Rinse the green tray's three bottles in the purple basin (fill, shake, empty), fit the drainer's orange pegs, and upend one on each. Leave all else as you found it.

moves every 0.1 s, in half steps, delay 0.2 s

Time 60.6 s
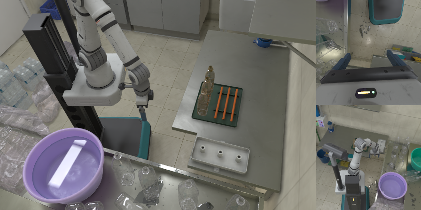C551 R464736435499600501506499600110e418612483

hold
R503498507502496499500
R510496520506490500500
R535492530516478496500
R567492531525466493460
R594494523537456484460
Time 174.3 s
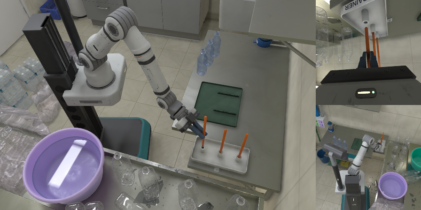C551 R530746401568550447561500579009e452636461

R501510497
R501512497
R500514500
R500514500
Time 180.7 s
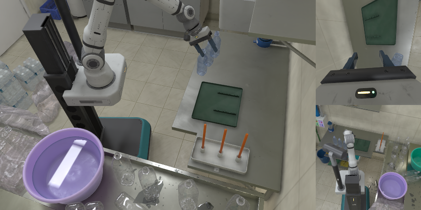C551 R546717511549580465419557514066e441619513

R518504611425462511500
R517506615424464507500
R518510622424466503500
R513518627424470496500
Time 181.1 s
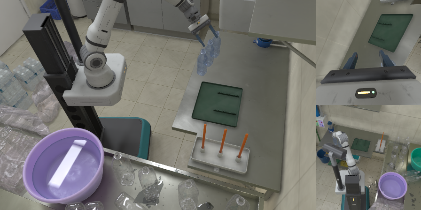C551 R549718532555562444416544468066e448625527

R509528627426472491500
R506540626434476488500
R504554620444480487500
R502574608456484486500
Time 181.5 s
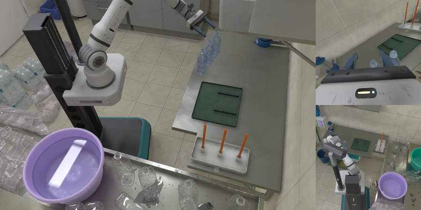C551 R552723562571521433430515430066e458648556

R502592587469488490500
R508602555483492496500
R510594526494496500500
R509568507499498503500
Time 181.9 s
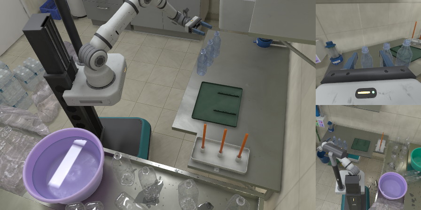C551 R553742581578500437437502422066e463674571

R506540498
R503516497501500502500
hold
hold
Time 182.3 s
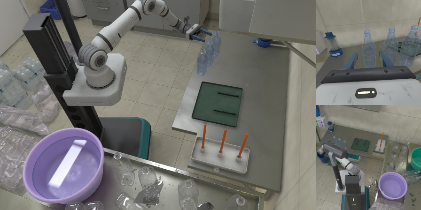C551 R554752582578500437437500422066e465683573

R509502490500500500496
R523504481
R537508467500502500500
R545508460500502500496
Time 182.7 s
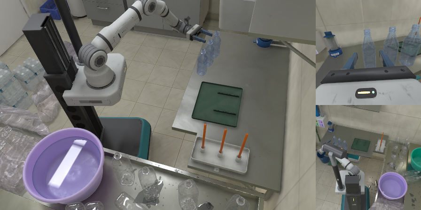C551 R555752581578500437437500422066e465683573

R550510456500502500500
R549510458500502500500
R541508466
R528504477500500500496
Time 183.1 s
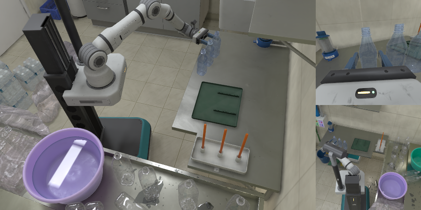C551 R566754571577500436436500423061e472687567

R513502489
R503500497500500500496
hold
R500498500500500500496
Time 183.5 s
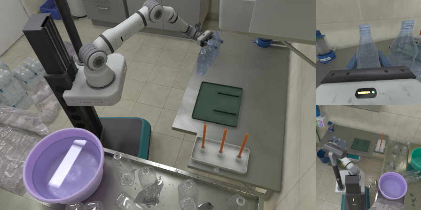C551 R570755568577500436436500423053e474688565

R500500500
R500500500500500500496
hold
R500500500500500500496
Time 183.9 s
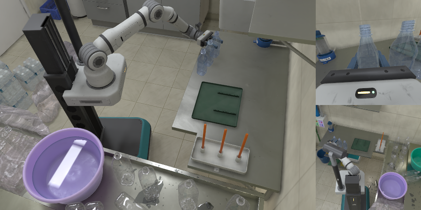C551 R570755568577500436436500423050e474688565

hold
hold
R500484500
R500466500
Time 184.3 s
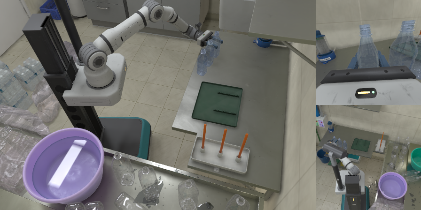C551 R570755568577500436436500423049e474688565

R499436498
R498412494
R500386483
R499372468503502497500
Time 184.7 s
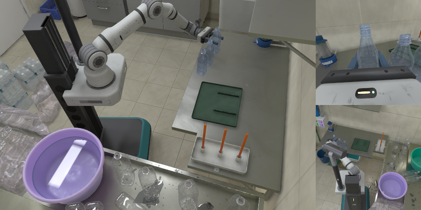C551 R570743568577500436436500423049e472678563

R500372449518504485500
R500380432532508471500
R500390415541512461500
R499402400544514458500
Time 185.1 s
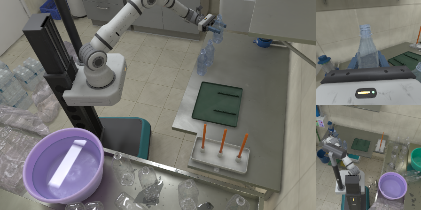C551 R570717558575500434435516426049e468658554

R499414387547516455500
R498426381548516450500
R500438374548518446500
R499448370547520444500
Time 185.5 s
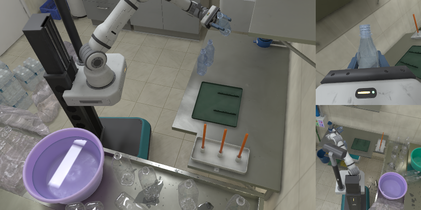C551 R570700538569500427439555443049e465646544

R499456366549520441500
R498462364547520438500
R498470362546522434500
R498476362543522433500
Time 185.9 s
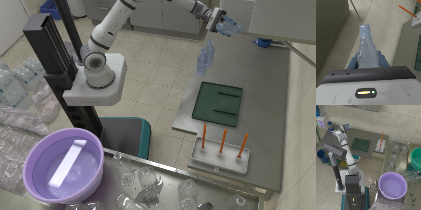C551 R570689510558501419465590476049e463638531

R497484360541522432500
R497486360537524428500
R497492360535524427500
R497498360532522426500
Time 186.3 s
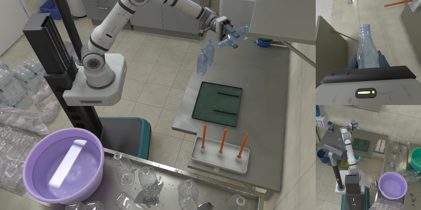C551 R570684476543502410520597511049e465636515

R497502360528522428500
R497506360525522429500
R498512362519522431500
R496516363515522432500
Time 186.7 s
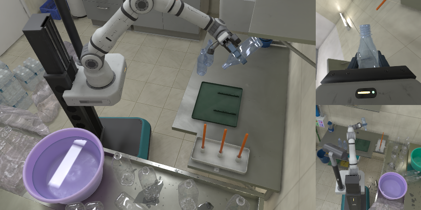C551 R569684446528503404569569522049e470639503

R497520365512522434500
R497526365510520436500
R497534367507520444500
R497538371503518452500
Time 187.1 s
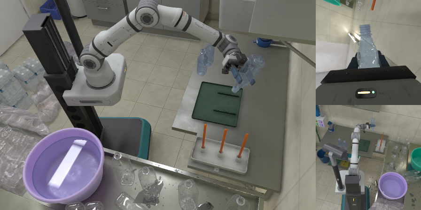C551 R569689417513502401596526513049e477649489

R497544384499516468500
R497546401498514484500
R498540432498510494500
R499528462497504497500
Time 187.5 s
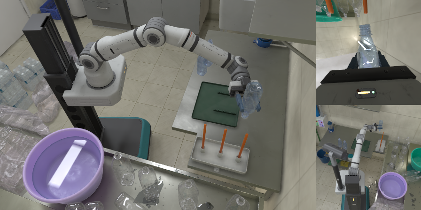C551 R568698392500501400600501500049e484665476

R499512485
R499502496500500500500
hold
hold
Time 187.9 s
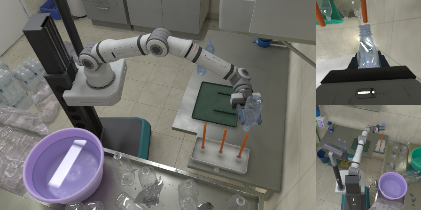C551 R568702386498500400600500498049e485670473

hold
R499500492
R499500481
R501504474
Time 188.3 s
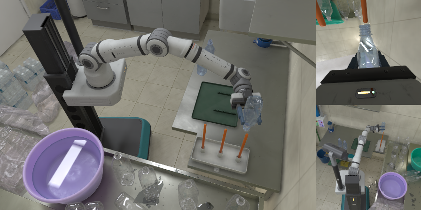C551 R568702386498500400600500498049e485671473

R501506474
R503516484
R502526493
R499540498
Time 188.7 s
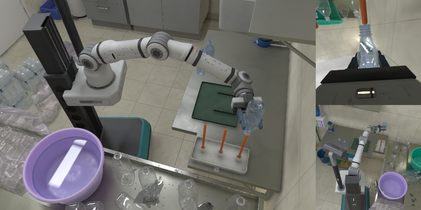C551 R568704381498500400600500498049e486674470

R498550501502500499500
R498568501
R500580500
R499588498
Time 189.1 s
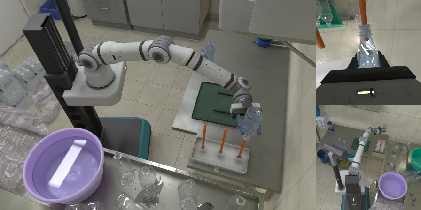C551 R568714381498501400600500498049e488679470

R499588498
R500588500
R500584500
R498568501
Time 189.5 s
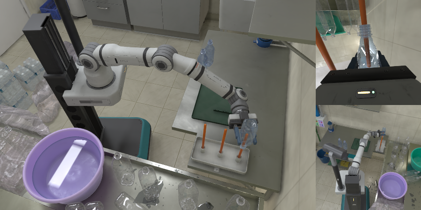C551 R568731381498501400600500498049e490688469

R498548501
R500530500
R500522500500500500512
hold
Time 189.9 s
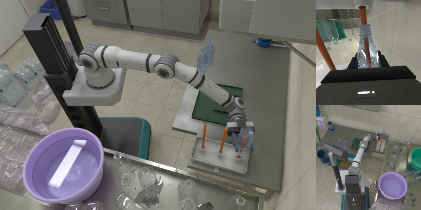C551 R568745381498501400600500498049e491701468

hold
hold
hold
hold
